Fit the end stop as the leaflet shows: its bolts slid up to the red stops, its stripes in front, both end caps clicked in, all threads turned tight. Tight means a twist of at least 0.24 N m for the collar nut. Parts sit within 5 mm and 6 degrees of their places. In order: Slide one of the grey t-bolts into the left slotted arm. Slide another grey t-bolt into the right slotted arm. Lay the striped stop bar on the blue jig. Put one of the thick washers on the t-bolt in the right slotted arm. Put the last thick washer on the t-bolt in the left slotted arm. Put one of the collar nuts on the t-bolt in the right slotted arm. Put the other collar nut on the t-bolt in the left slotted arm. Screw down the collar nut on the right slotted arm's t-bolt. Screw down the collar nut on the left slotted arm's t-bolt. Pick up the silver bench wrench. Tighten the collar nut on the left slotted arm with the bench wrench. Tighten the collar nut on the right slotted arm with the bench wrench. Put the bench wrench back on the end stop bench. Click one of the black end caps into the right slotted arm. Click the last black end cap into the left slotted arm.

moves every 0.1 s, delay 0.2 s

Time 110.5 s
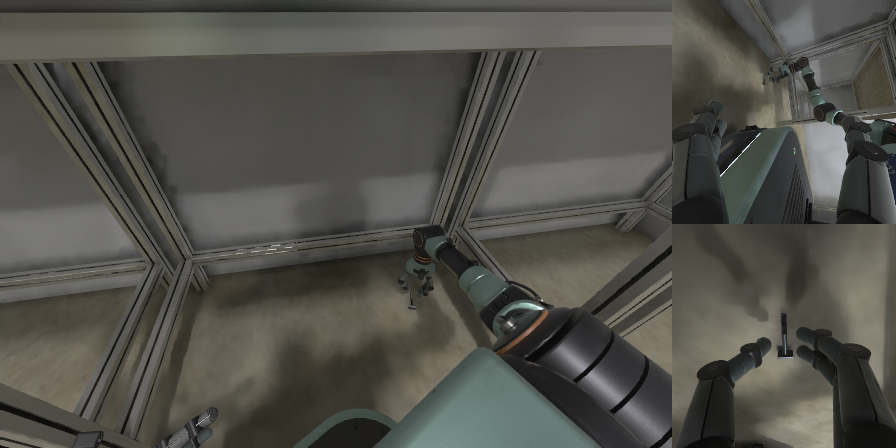C540 R566685382498600491599500483045t500468649i512530649m488530649e583608312 L448618275570524567540409491126t500575645i512426647m488426647e430623162 E466540

Ri500528496m500529496
Ri500516496m500516496
Rt500494498
hold
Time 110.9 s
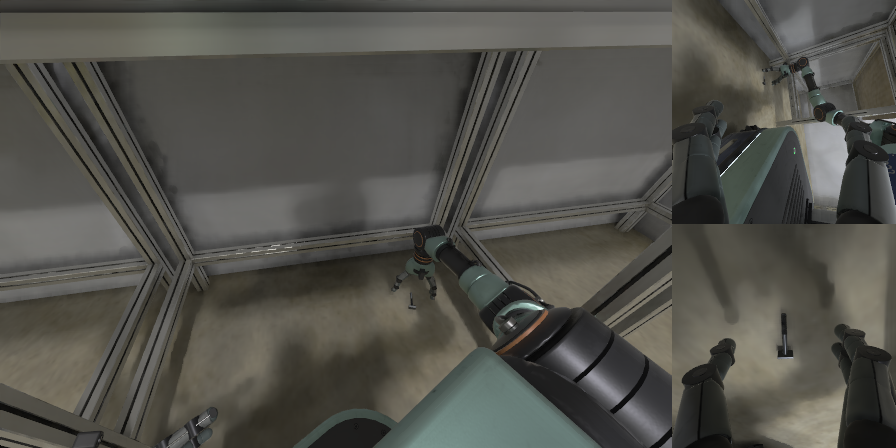C540 R566685382498600491599500483124t500428647i512569648m488569648e583608312 L448618275570524567540409491126t500575645i512426647m488426647e430623162 E466540

Rt500505499i500495499m500495499
Rt500512500i500488500m500489500
Rt500512500m500489500
Rt500510500i500489500m500489500
